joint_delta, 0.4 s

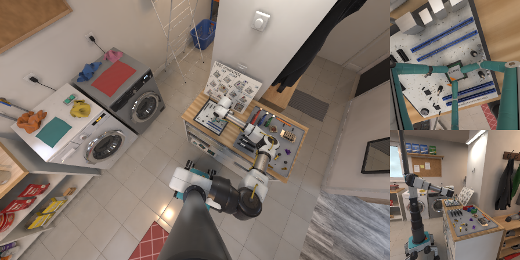R joints 69 20 -85 96 66 -87 -128, 576 13 8, 6 1 -100, -92 -38 -6, 32, tips 0 -23 167, 18 10 167, -20 11 167. Torso joints 421. Base. Camera 37 15 1060, 33 14 -93, 37 -93 0

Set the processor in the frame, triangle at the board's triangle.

R499501500502499500501503t500498500i502501500m498501500 B500500500
